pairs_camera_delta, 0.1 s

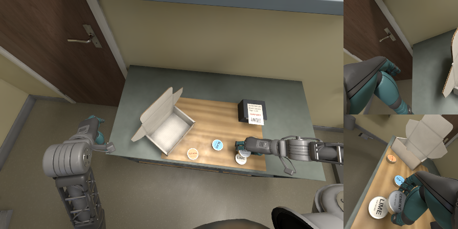R 355 174 722, 0 37 93, -93 -34 14, 50, tips 15 14 124, 24 80 125, 6 79 125, -10 42 56. L -253 76 553, 0 37 93, 36 87 -34, 96, tips 15 12 123, 21 -106 124, 4 -106 125, -13 -107 122. Base. Camera 815, 0 -37 -93

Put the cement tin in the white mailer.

R: position x=-61 y=-27 z=+0 rotation rx=+0.5 ry=+0.6 rz=+1.4 grip=-15 thumb thumb_x=+2 thumb_y=+14 thumb_z=-1 index index_x=-1 index_y=-11 index_z=-1 middle middle_x=+0 middle_y=-3 middle_z=-1 ring ring_x=+0 ring_y=+0 ring_z=+0 | L: position x=+0 y=+0 z=+0 | base forward=+0 left=+0 turn_left=+0.0
